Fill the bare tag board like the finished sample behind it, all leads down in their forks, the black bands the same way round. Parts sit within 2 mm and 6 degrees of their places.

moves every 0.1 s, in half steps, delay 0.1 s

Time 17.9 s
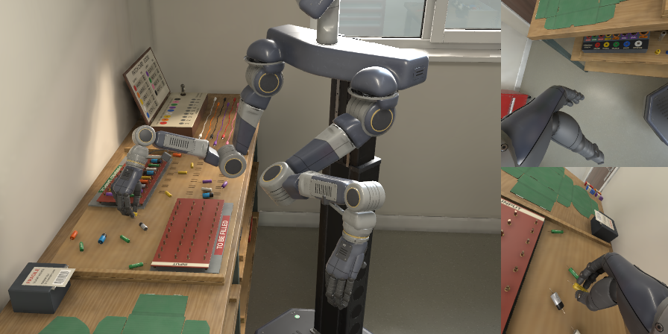C527 R414718618499600500455500411008t515534625i524557625m506557625r490541560l478540555e490697661 L561707513533591527570458558096t515512623i521394624m504394625r487393622l472396602e526671571

R594486465500482498500t500506498r500501499
R594494465500482500500m500497499l500501499
R594498465500484500500
R592500467500484498500r500500499
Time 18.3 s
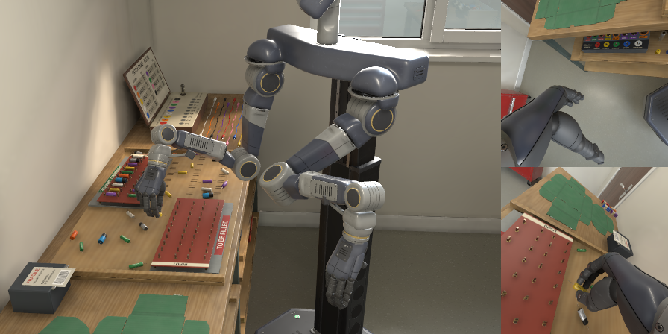C527 R432715611499600500466500406007t515535624i523557625m506557625r490542560l478540554e500701662 L562707513533591527570458558096t515512623i521394624m504394625r487393622l472396602e526671571

R592500467500482498500
R594498465500482498500
R590500468500482500500
R577506472500484500500
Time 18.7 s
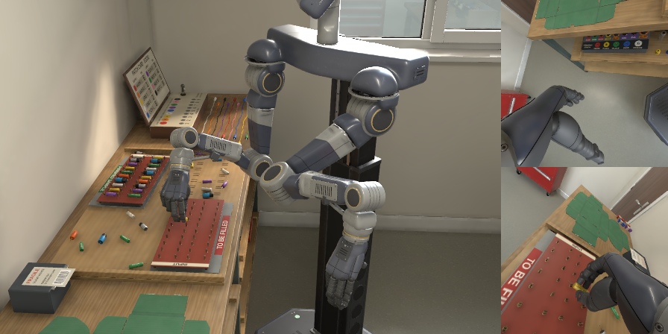C527 R455715602500600500480500402007t515535624i523557625m507556625r490542559l478541554e510703665 L562707513533591527570458558096t515512623i521394624m504394625r487393622l472396602e526671571

R561512478500486500500
R543524487500488498500
R525534492
R512530496
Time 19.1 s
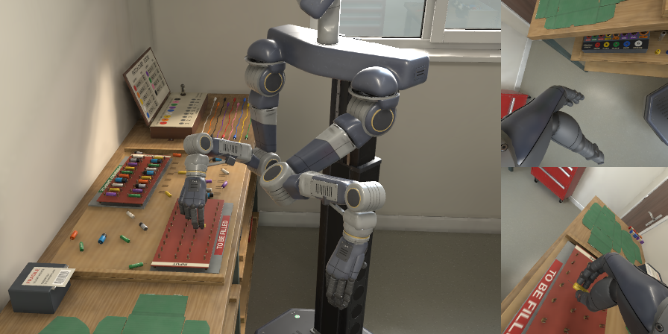C527 R467719598500600500490500400007t515535624i523557625m507556625r490542559l478541554e517703668 L562707513533591527570458558096t515512623i521394624m504394625r487393622l472396602e526671571

R506518501500498500500
R502506502
hold
hold
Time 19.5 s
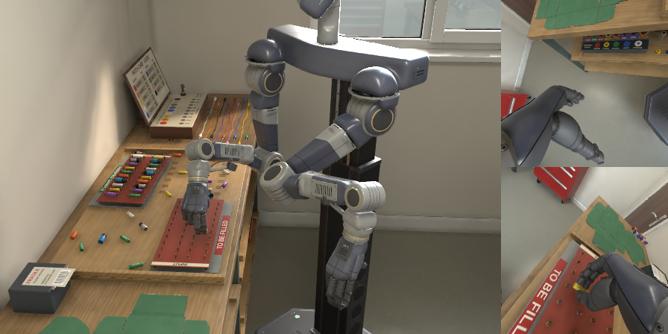C527 R468723598500600500491500400007t515535624i523557625m507556625r490542559l478541554e519703670 L562707513533591527570458558096t515512623i521394624m504394625r487393622l472396602e526671571

R500500502
Rt500505499i500497499m499496498
R500500502
R500500502
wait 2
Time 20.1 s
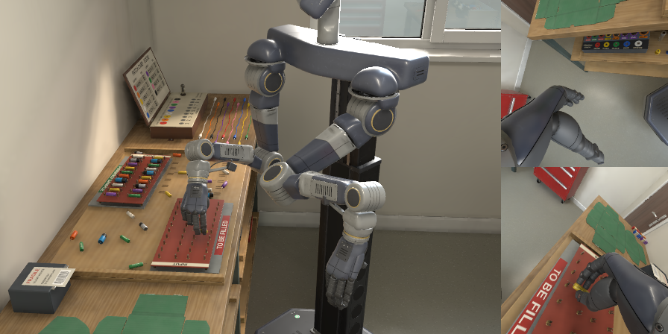C527 R468723598500600500491500400007t515534624i524557625m506556625r490542559l478541554e519703670 L562707513533591527570458558096t515512623i521394624m504394625r487393622l472396602e526671571

R500506500500496500500
R499512496500492500500
R500516498
R502516500
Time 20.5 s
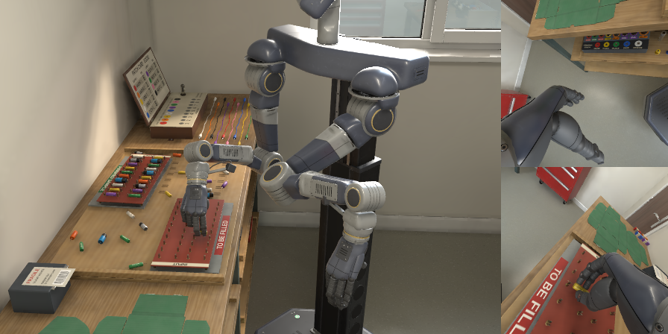C527 R467724597500600500494500400007t515534624i524557625m506556625r490542559l478541554e519703669 L562707513533591527570458558096t515512623i521394624m504394625r487393622l472396602e526671571

R502514502
R502510502
R502506502
R502504502
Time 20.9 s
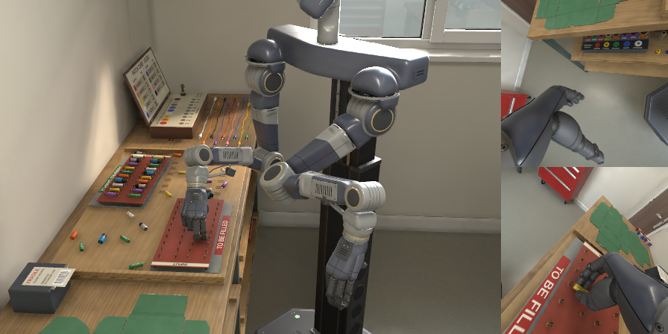C527 R467727597500600500495500400007t515534625i524557625m506556625r490542559l478541554e520703670 L562707513533591527570458558096t515512623i521394624m504394625r487393622l472396602e526671571

hold
hold
Rt500504499i500498500m500498499
Rt500501500i500499500m500499500
Rt500499500i500501500m500501500
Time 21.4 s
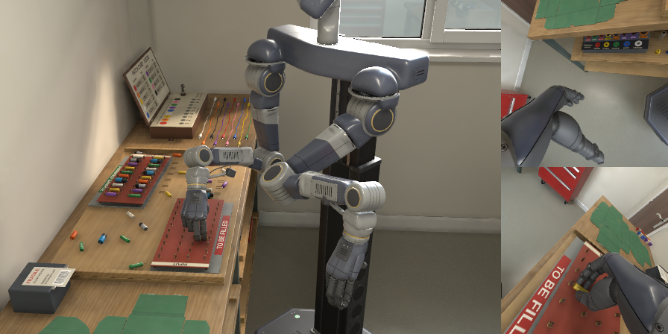C527 R467728597500600500495500400007t515534625i524557625m506556625r490542559l478541554e520703670 L562707513533591527570458558096t515512623i521394624m504394625r487393622l472396602e526671571

Rt500498500i500502500m500502500
Rt500497500i500504500m500503500
Ri500503500
hold
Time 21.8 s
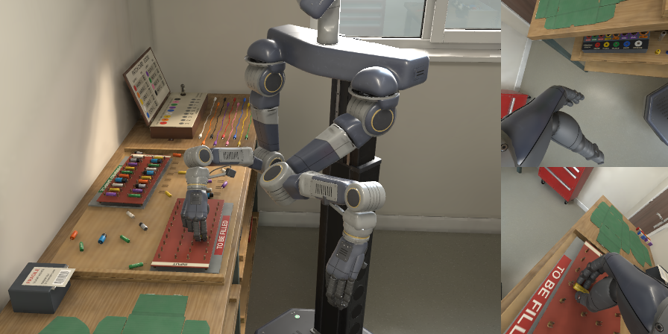C527 R468728597500600500495500400011t515532625i524559625m506558625r490542559l478541554e520703670 L562707513533591527570458558096t515512623i521394624m504394625r487393622l472396602e526671571

Rt500498500m500501500
hold
R500498502
R501496504
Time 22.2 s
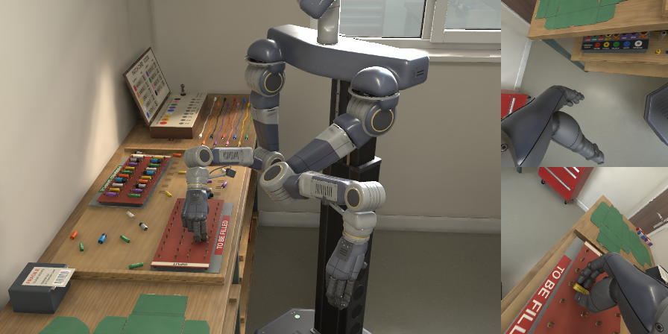C527 R468728597500600500495500400014t515531624i524561625m506559625r490542559l478541554e520703670 L562707513533591527570458558096t515512623i521394624m504394625r487393622l472396602e526671571

R501492504m500501500
R503488504t500501500m500502500r500499503l501499502
R500480502i500501500r500498503l501499504
R500474502r500498504
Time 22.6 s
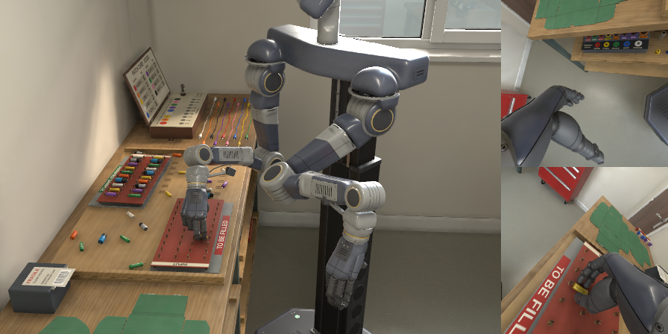C527 R468727597500600500495500400015t515530625i524561625m506560625r490541560l478541554e520703670 L562707513533591527570458558096t515512623i521394624m504394625r487393622l472396602e526671571

R492466501498504500500t500501500r500499503l500499504
R482462501500510500500l500500502
R466464501500518500500r500500502
R448470502500526500500l500500501
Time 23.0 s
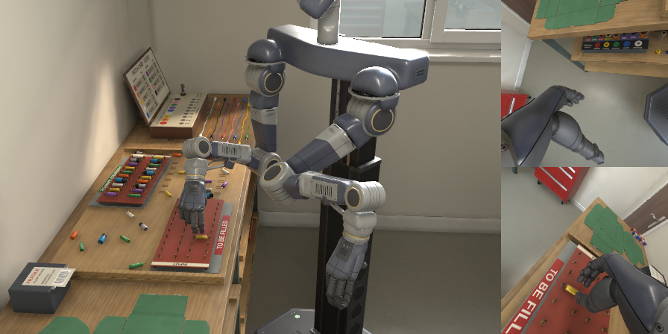C527 R465720598500600500491500400015t515531625i524562625m506561625r490539564l478539559e516703668 L562707513533591527570458558096t515512623i521394624m504394625r487393622l472396602e526671571

R428480503500532500500r500501501
R413488503500534500500r500501501
R408494504500534502500
R408496504500534502500
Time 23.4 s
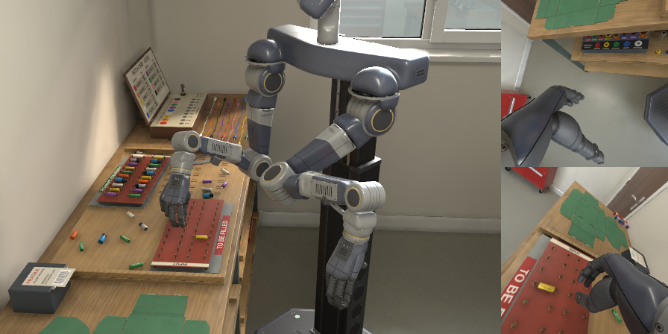C527 R450715598501600500469500405015t515531625i524562625m506561625r490540565l478539560e508702664 L562707513533591527570458558096t515512623i521394624m504394625r487393622l472396602e526671571

R410498504500534500500
R409498502500534502500e451486485
R409498502500534502500
R408500504500534502500
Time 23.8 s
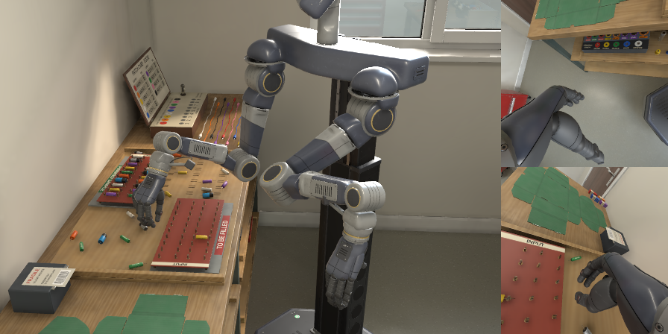C527 R430715598501600500446500416015t515531625i524562625m506561625r490540566l478539560e498700659 L561707513533591527570458558096t515512623i521394624m504394625r487393622l472396602e526671571

R408502504498534502500
R409506502498536502500
R409516502500536502500
R409524502500534502500
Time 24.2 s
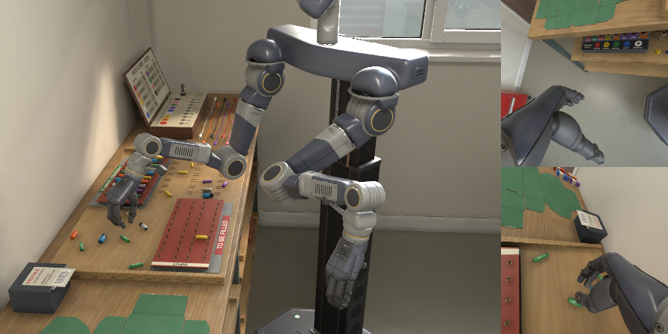C527 R409716599500600500425500433015t515531625i524562625m506561625r490540566l478539560e487695655 L561707513533591527570458558096t515512623i521394624m504394625r487393622l472396602e526671571

R410532504500534502500
R413536503500534502500
R425534501500532502500
R441528501500530502500
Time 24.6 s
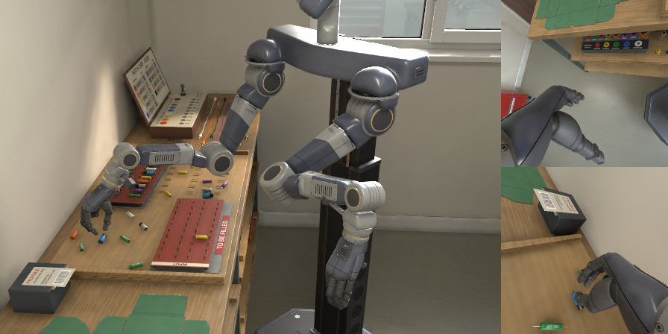C527 R388723599501600500411501455015t515531625i524562625m506561625r490540566l478539560e477688649 L561707513533591527570458558096t515512623i521394624m504394625r487393622l472396602e526671571

R462520500500522502500
R480512499500512502500
R492504501500506502500
hold
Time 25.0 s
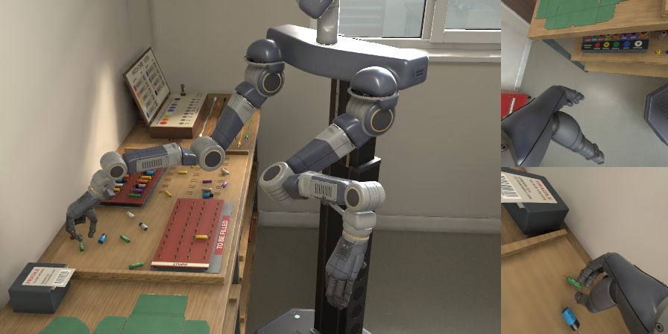C527 R378728599500600500404500470015t515531625i524562625m506561625r490540566l478539560e471682646 L561707513533591527570458558096t515512623i521394624m504394625r487393622l472396602e526671571

hold
hold
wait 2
R504498499
hold
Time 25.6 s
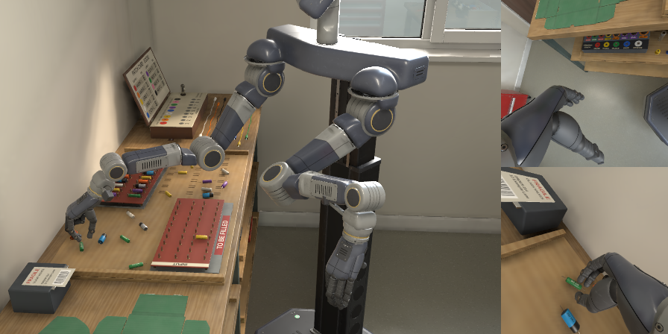C527 R378728599500600500404500471015t515531625i524562625m506561625r490540566l478539560e471682646 L561707513533591527570458558096t515512623i521394624m504394625r487393622l472396602e526671571

hold
hold
R497500496t500498500i500502500m501503500
R493502491500498500500
R490504487498496500500
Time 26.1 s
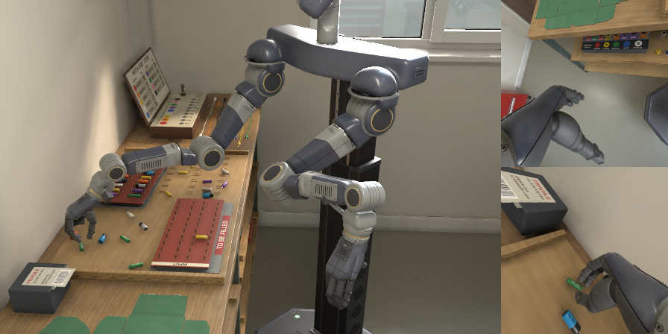C527 R378728598500600500404500471017t515531625i524562625m506563625r490540566l478539560e471682645 L562707513533591527570458558096t515512623i521394624m504394625r487393622l472396602e526671571

R492510487498496500500
R497518492
R500522498
R502520502
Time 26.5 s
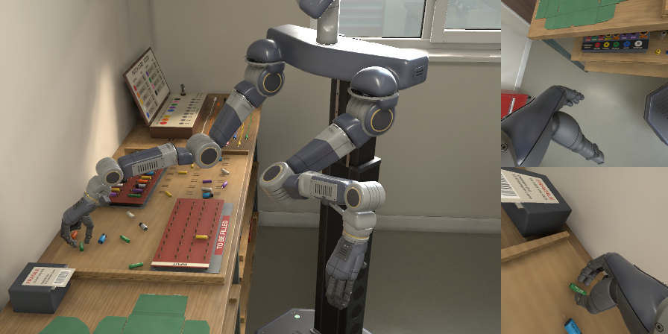C527 R376732596500600500405500469019t515530625i524563625m507564625r490540566l478539560e469679644 L561707513533591527570458558096t515512623i521394624m504394625r487393622l472396602e526671571

R504514501
hold
hold
R502502502
hold
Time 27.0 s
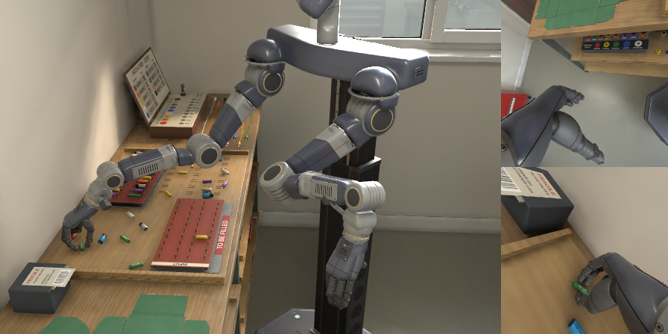C527 R376734596500600500405500469019t515530624i524563625m507564625r490540566l478539560e469679644 L562707513533591527570458558096t515512623i521394624m504394625r487393622l472396602e526671571

Rt501505500i500497500m500496500
Ri500496500
Rt500506500i500496500m500496500
Rt500506499i500496500m500495500
Rt501507499i500499500m499499500l501500499
